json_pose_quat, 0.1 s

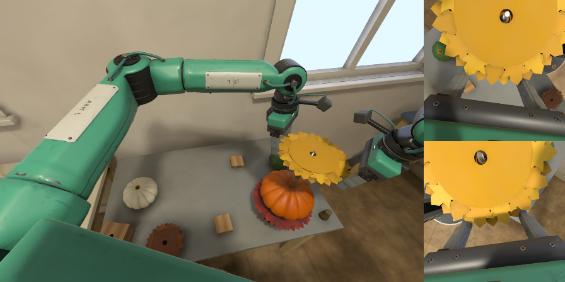R 472 -275 398, 11 21 -97, 90 -43 0, 83. L 549 -105 399, -9 -20 -98, -91 42 0, 83. Base. Camera 134 17 794, 67 17 -72, 24 -97 0
{"right": {"position": [0.472, -0.275, 0.398], "rotation": [0.061, -0.841, -0.528, -0.101], "gripper": 0.083}, "left": {"position": [0.549, -0.105, 0.399], "rotation": [0.093, 0.537, -0.837, 0.062], "gripper": 0.083}, "base": [0.000, 0.000, 0.000]}

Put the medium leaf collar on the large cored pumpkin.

{"right": {"position": [0.471, -0.271, 0.387], "rotation": [0.065, -0.837, -0.534, -0.103], "gripper": 0.082}, "left": {"position": [0.547, -0.108, 0.388], "rotation": [0.095, 0.539, -0.834, 0.067], "gripper": 0.082}}
